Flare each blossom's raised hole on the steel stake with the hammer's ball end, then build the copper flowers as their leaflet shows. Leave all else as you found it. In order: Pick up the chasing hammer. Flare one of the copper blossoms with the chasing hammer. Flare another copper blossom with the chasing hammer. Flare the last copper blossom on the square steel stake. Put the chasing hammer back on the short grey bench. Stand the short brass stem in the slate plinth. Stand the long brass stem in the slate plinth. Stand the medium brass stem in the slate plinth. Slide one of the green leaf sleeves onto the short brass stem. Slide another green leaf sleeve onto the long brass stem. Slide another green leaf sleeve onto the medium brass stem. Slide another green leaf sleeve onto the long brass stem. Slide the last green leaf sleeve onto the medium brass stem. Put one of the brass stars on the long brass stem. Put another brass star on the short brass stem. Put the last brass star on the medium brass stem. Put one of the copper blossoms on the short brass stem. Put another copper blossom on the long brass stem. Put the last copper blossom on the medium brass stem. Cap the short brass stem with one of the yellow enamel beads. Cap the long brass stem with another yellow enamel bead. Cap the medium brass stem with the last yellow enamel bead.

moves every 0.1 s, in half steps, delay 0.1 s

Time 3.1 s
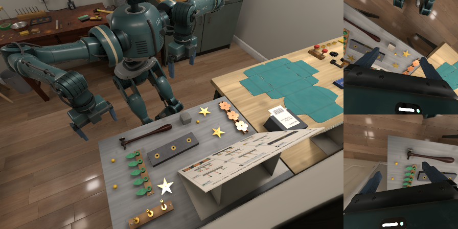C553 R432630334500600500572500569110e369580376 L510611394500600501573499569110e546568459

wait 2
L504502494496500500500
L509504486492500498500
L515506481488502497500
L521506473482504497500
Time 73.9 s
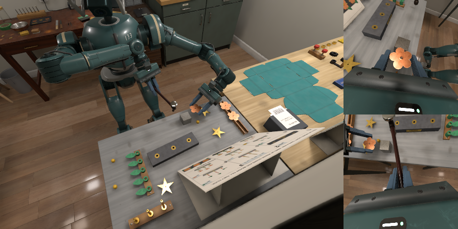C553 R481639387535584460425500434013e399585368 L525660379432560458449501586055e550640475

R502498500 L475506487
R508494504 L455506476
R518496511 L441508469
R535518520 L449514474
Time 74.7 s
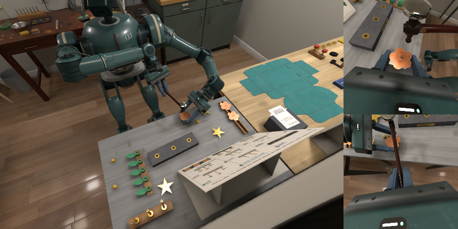C553 R493649393535585460425500434013e411589372 L511665372432560458448501586055e547645469

R512526507
R504514502
R502506502
R500502500
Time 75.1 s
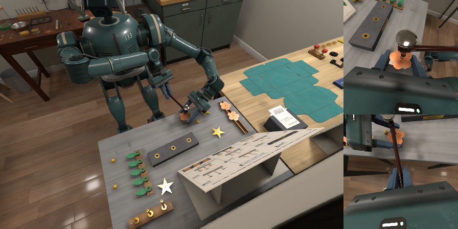C553 R495654395535584460424500435013e416592374 L511665372431560458448501586055e547645469

R500502500
hold
hold
hold
R513442485483500485500
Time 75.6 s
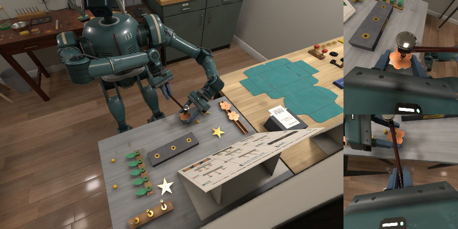C553 R496655395535584460424500435013e416593374 L511665372431560458448501586055e547645469

R523388471467500472500
R523374471465500470500
R517414483477500481500
R487582513519500517500e512538493
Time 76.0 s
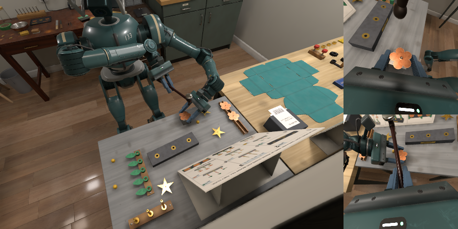C553 R499636390547569446424500435013e414583376 L511665372431560458448501586055e547645469

R462722542554500547500e525608475
R479620523529500523500
R513426489483500483500
R527334471462500466500
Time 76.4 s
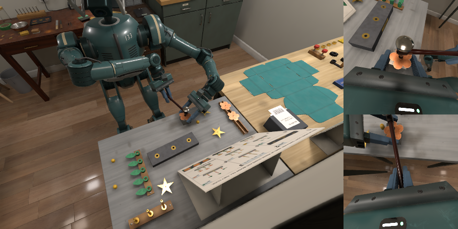C553 R496655394537582457424501435013e415590375 L512665372432560458448501586055e547645469

R523362475465500472500
R492550508512500511500
R464712538550500544500e527606477
R481618523527500523500e514552491
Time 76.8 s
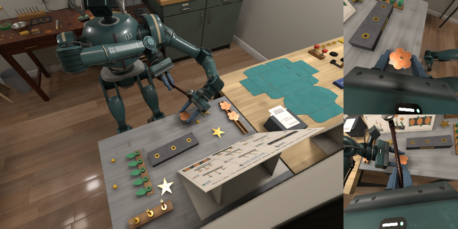C553 R497649393540579453424500435013e416593374 L511665372432560458448501586055e547645469

R513428489483500483500
R525336471462500466500
R523360473467500472500
R494548508512500511500
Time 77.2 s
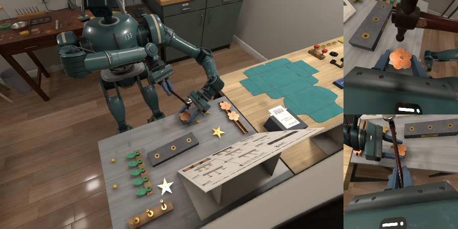C553 R499640391545572448424500435013e414585376 L511665372431560458448501586055e547645469

R464712538550500544500e527608477
R479620523527500523500e515556489
R513426489483500483500e492460508
R527336471462500466500e479414519
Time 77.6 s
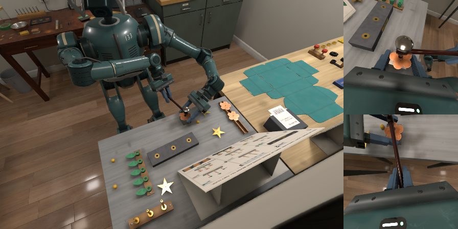C553 R496654394537582457424500435013e416590375 L511665372431559458449501586055e547645469

R523362475467500472500
R492550508512500511500
R464712538550500544500
R481620523529500523500e517558489
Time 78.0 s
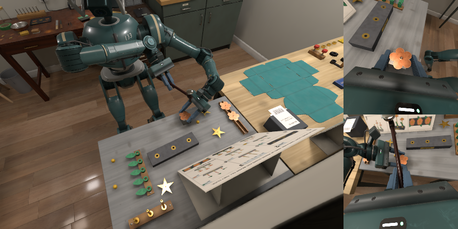C553 R498641391544574449424500435013e414585376 L511665372432560458448501586055e547645469

R513428489483500483500
R525336471462500466500
R523362475465500472500
R494548508512500511500
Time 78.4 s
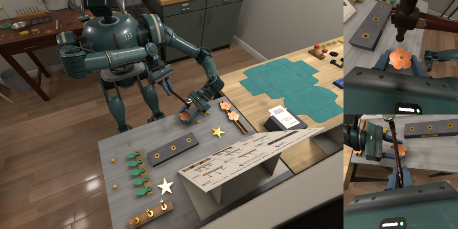C553 R499640391545572448424500435013e414585376 L511665372431560458448501586055e547645469

R464712540552500544500e527610477
R479620523529500523500e513556489
R511428488483500483500e490458508
R527334469462500466500e479414519
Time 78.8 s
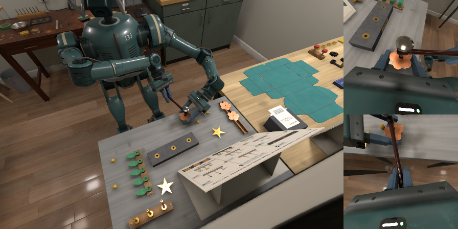C553 R496658394535584460424500435013e417594374 L512665372431560458449501586055e548645469

R525360473465500470500e483430519
R492550508512500511500e508526494
R464712540550500544500e527610475
R481620523527500525500e517560489
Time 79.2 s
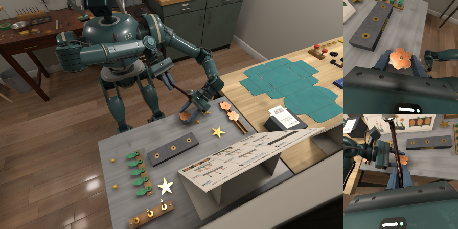C553 R497649393540579454424500435012e416593374 L511665372432560458448501586055e547645469

R508442492486500489500e492466506
R504426494490500492500e488460505
R492494510510500506500
R494524508512500511500
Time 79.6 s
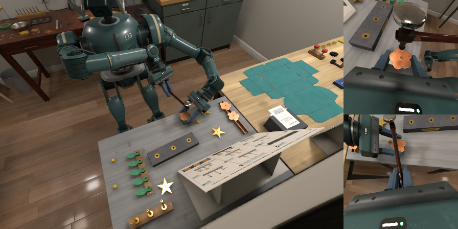C553 R497648394539580455424500435012e415588375 L511665372432560458448501586055e547645469

R498518504
R500510502
R500506500
hold
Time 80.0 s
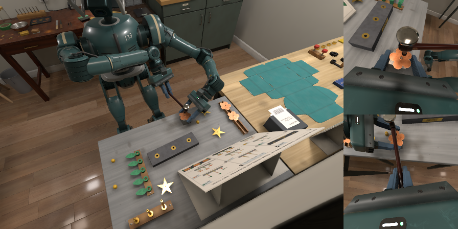C553 R496652395535584459424500435012e416591375 L511665372431560458448501586055e547645469

hold
hold
R513450485485500485500
R525400471467500470500
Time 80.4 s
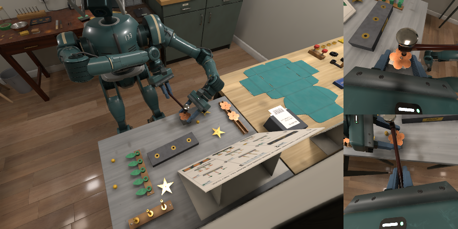C553 R496652394536584458424500435012e416591375 L511665372431559458448501586055e547645469

R525380471465500470500
R517414481477500481500
R489584514519500517500e512538491
R464724542554500547500e531614475
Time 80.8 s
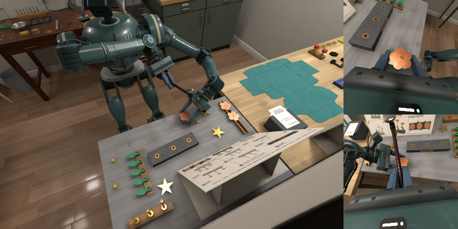C553 R499641391544574449424500435012e415585376 L511665372432560458448501586055e547645469

R481618525529500523500e515560487
R511426488483500483500e490458508
R525334469462500466500e477412519
R523362473465500470500
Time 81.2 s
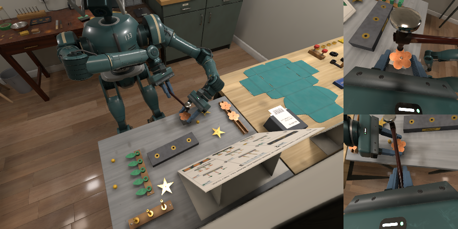C553 R498644392543576451424501435012e416589375 L511665372432560458448501586055e547645469

R494550508510500510500
R464712540552500544500
R481620525529500523500e517558489
R511428488483500485500
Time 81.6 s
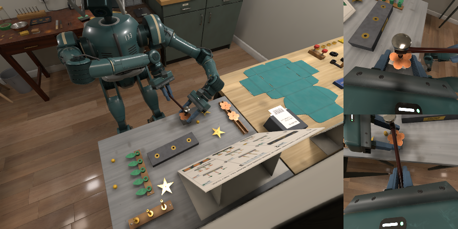C553 R496658394535584459424501435013e417594374 L511665372431560459449501586055e548645469

R525334469461500468500
R523360473465500470500
R494550508512500509500
R466712540552500544500e529608477
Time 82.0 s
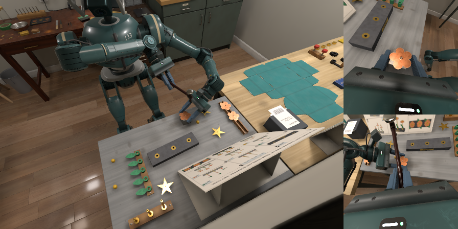C553 R499640391544574449424500435012e414585376 L511665372432560458448501586055e547645469

R481620523527500525500e516556491
R511428488483500485500e492458510
R525336471462500466500e475414517
R523360473465500470500e479430517
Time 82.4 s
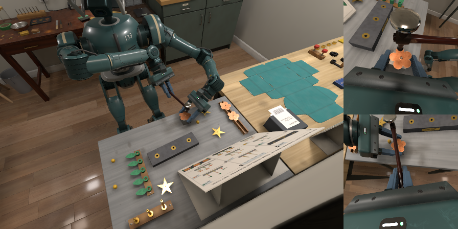C553 R499639391545573448424500435012e414584377 L512665372432560458448501586055e547645469

R494550508512500511500e506522494
R464712540552500544500
R481618523527500523500
R513428489483500483500
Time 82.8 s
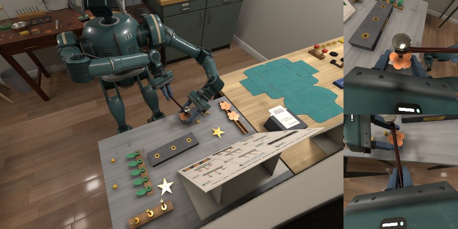C553 R496657394535584459424500435013e417593375 L512665372431559458449501586056e548645469

R525336471462500466500
R521360473465500470500
R494548508512500511500e506518496
R466712540552500544500e529606477
